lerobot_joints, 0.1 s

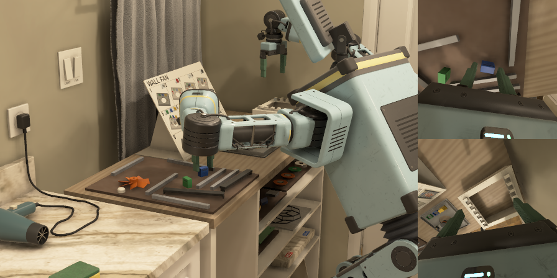R joints 148 26 -102 43 -74 105 -163, 659 -314 214, 0 0 -100, 0 -100 0, 110. L joints 135 75 -95 127 96 -93 44, 405 344 43, -1 0 -100, -13 -99 1, 44. Torso joints 300. Base. Camera -960 1743 706, 66 -69 -28, -72 -69 0
{"right_j1.pos": 148.2, "right_j2.pos": 26.0, "right_j3.pos": -102.3, "right_j4.pos": 43.1, "right_j5.pos": -74.1, "right_j6.pos": 104.9, "right_j7.pos": -163.2, "right_grip.pos": 100, "left_j1.pos": 135.1, "left_j2.pos": 75.2, "left_j3.pos": -95.0, "left_j4.pos": 126.7, "left_j5.pos": 96.4, "left_j6.pos": -93.1, "left_j7.pos": 44.3, "left_grip.pos": 40, "t1.pos": 300.2, "forward.pos": 0.0, "left.pos": 0.0, "turn_left.pos": 0.0}

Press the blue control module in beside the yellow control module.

{"right_j1.pos": 148.2, "right_j2.pos": 26.0, "right_j3.pos": -102.3, "right_j4.pos": 43.1, "right_j5.pos": -74.1, "right_j6.pos": 104.9, "right_j7.pos": -163.2, "right_grip.pos": 100, "left_j1.pos": 134.2, "left_j2.pos": 75.4, "left_j3.pos": -95.4, "left_j4.pos": 126.9, "left_j5.pos": 95.4, "left_j6.pos": -92.2, "left_j7.pos": 44.3, "left_grip.pos": 40, "t1.pos": 300.3, "forward.pos": 0.0, "left.pos": 0.0, "turn_left.pos": 0.0}
